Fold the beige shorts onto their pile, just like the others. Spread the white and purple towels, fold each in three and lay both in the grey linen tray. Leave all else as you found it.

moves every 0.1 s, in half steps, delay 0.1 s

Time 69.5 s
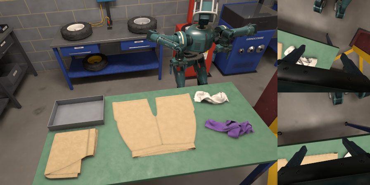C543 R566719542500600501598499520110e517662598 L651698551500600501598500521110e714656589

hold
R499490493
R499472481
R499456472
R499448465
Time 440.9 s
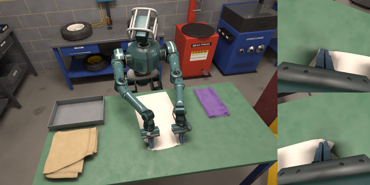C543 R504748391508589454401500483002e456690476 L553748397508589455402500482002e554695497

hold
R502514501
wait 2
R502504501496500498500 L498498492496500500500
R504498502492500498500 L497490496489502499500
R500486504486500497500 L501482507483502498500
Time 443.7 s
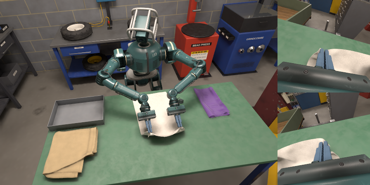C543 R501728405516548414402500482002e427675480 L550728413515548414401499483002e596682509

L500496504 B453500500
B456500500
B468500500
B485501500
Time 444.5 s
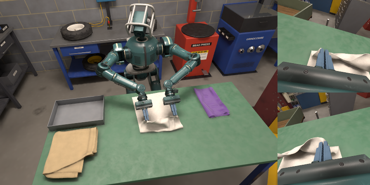C543 R498728428516548414402500482002e424675502 L546727436515547413401499483002e593682531

hold
hold
hold
hold
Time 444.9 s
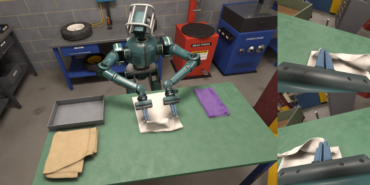C543 R498728428516548414402500482002e424675502 L546727436515547413401500483002e593682531

hold
hold
hold
hold
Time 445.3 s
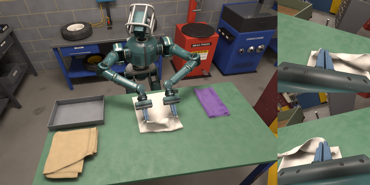C543 R498728428516548414402500482002e424675502 L546727436515547413401500483002e593682531

R497502505 L498504508
R496506511498500499500 L498506515498500499500
R494508515 L497508521496498500500
R494510515497500501500 L496510523496498500500
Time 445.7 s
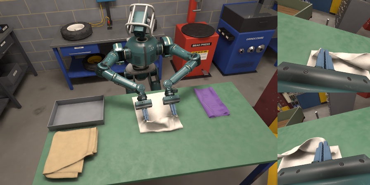C543 R497728429516547413402501482002e423675502 L546728437515547413401500483002e593683532

R495512518497498501500 L497512526496500500500
R493512521496498500500 L496512528496500498500
R492512523 L494514531495498497500
R494514524498500499500 L494514531494498499500
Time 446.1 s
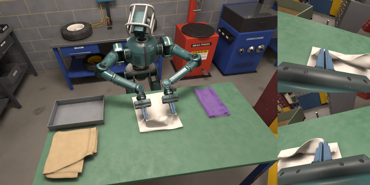C543 R496730433517545412402500481002e420677502 L545730443516544412402500482002e595685533

R494514524496500498500 L496514532496498500500e505504503
R493514526496500500500 L495514534496498500500
R493516526 L491516534
R494516527e495504502 L491520534498500499500e496494498
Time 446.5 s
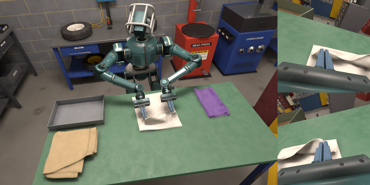C543 R494733438517543411402500481002e418679503 L544733450517540410402499481002e597686533

R494516527e495502502 L493516533e493476496
R493516526498500499500e495506502 L492514532e489474494
R494516524e495506502 L493514530e488476493
R496516523e503498499 L493516528e483478493
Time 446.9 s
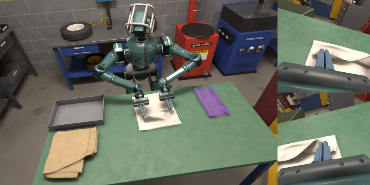C543 R493737444517542411402500481002e417681503 L542737458517539410402500481002e595684533

R498514524e512482500 L492514527e484480491
R497514521e519470499 L494512524e488484493
R498512517e521468500 L496512520e488488493
R498510515e519472499 L495510518e489490496
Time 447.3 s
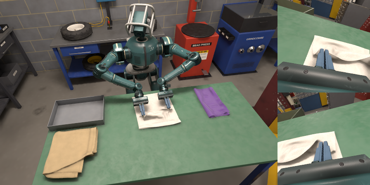C543 R492740449517542411402500481002e419677503 L541740464518539410402500481002e592679532

R500506509502500501500e512484500
Re500496500 L501500503
R500500500
hold
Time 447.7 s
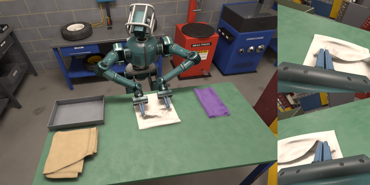C543 R492741451517542411402500481002e421674503 L540741466518539410402500481002e591678531

L500500500
R500500500500500500506 L500500500500500500506
R496502503e502492501 L501502503
R495502504500500500508e499488502 L503504504500500500508
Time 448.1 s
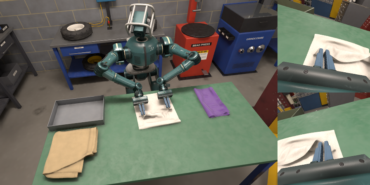C543 R491741451517542411402500481006e421674503 L540741466518539410402500481007e591678531

R494502506e501490503 L504504505e500494500
R493504505502500501507e502490501 L506504506500500500507e499490502
R495504504e506488501 L504502505
R495502504501500498507e504488502 L504502505502500501507
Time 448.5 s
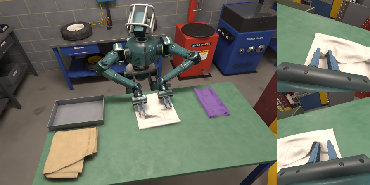C543 R490742452517543411402500481021e422672503 L541742467518539410402500481022e591677531

R494504506e504488502 L506504506e501492503
R493504505500500500507e504488502 L504502505501500498507
R493504505e504486502 L504504505
R494502506502500501500e504486502 L503504506502500501500
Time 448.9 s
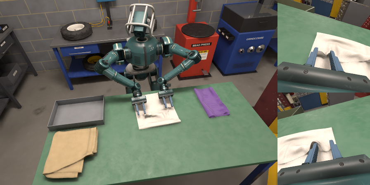C543 R489743453517543411402500481035e423670504 L542743468518540410402500481036e591676531

R496500516506500501500e489496503 L501500514505500503500e503488504
R494498527510500503500e475508504 L497498521510500503500
R491496534512500502500e464508507 L495496529512500502500
R491494536512500502500e466508508 L495494534513500501500
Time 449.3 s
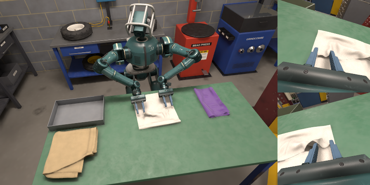C543 R487743458517548414402500481035e421669504 L542743472517545412402500481036e592674532

R491492536514500503500e470508509 L496492532515500502500
R492492535517500502500e467506509 L494492527517500502500
R495492525519500503500 L496494520519500503500
R498492517519498503500 L497492514519500503500
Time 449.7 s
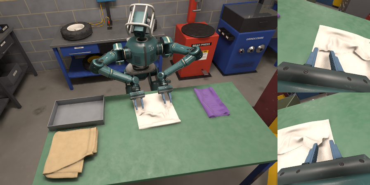C543 R486741465516557419402500481035e413670506 L541741478516554417402500481036e594670534

R499490513519498503500 L499490511520500504500
R499488511519500503500 L498490508520500504500
R499488511519500503500 L501490507520500504500
R499488511519500503500 L501490507521500503500
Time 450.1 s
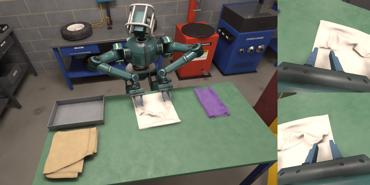C543 R485739468514569429402500480035e411666508 L541739481514567427402500481036e596666537

R498488508520500504500 L499490506521500503500e500476512
R498490508520500504500 L499488506520500504500e500476512
R499490506518500505500 L498488508520500504500
R501488507518500505500 L499488506519500503500
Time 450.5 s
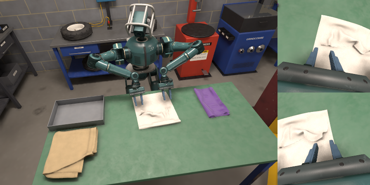C543 R485737471512579441402500481035e410662511 L540736482512578439402500481036e597661540

R499488506516500504500 L500490504519500503500
R499490506517500502500 L500490504519500503500
R498490504514500503500e504488505 L500490504517500502500
R501490503512500502500e504488505 L500492504515500502500
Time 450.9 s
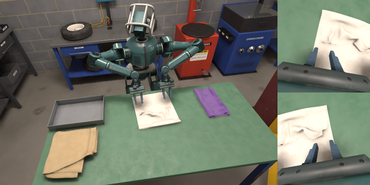C543 R485734472510587451402500481035e411659512 L540734484510586451402500481036e597659542

R501492503512500502500e504492502 L498492504512500502500
R500494504511500501500 L497492501510500503500
hold
R500498500502500501500
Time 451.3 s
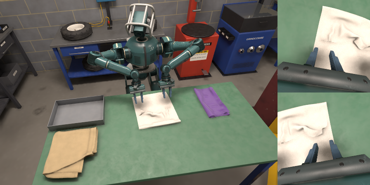C543 R485732473509590458402501481035e411657512 L540732484508590458402500481036e597658542

hold
hold
L499500502
hold
hold
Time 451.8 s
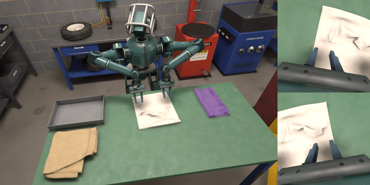C543 R485732473508591459402500481035e411657512 L540732484508590458402500481036e597659542

R498502499
hold
hold
hold
R508500490504500502503 L501500503503500499500
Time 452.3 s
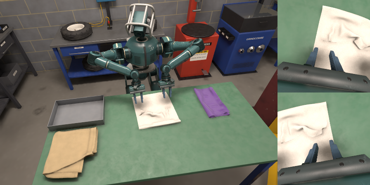C543 R485732472508591459402500481035e411657512 L540732484508590458402500481036e597658542

R513502480508500502506 L501500507
R516502475511500501500 L499500511
R518502471511500501504 L497502514502500501500
R522502469512498502500 L495502518
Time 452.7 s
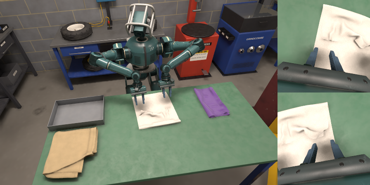C543 R487733469507593463402500481041e415658510 L540732486508591459402500481036e597658542

R521504466514500503504 L496502520503500499500
R520504463514500503500 L494502524504500500500
R519506462514500503504 L492504527
R519508461516500504500 L493504530504500502500e500492504
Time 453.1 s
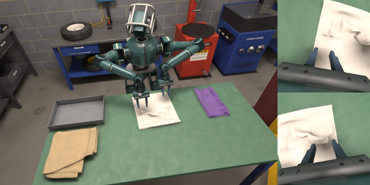C543 R491733461505596473402500481049e422662506 L538733490508592461402500481036e598658543

R521506461516500504503 L492504532504500500500
R520508459517500502500 L492506535
R519512458515500502500 L491508536504500500500
R520516456514500503500 L488510542
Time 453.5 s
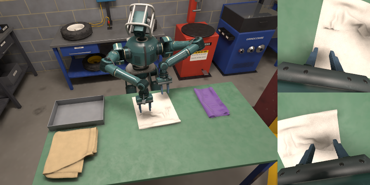C543 R495734454503599484402500481056e433667502 L537734496508593463402500481036e598657543

R518520455514500503503 L487512545504500502500
R513524464512500502500 L488514542
R507528474510502503500 L491516536504500500500
R505530487506502501500 L493518530e491498495
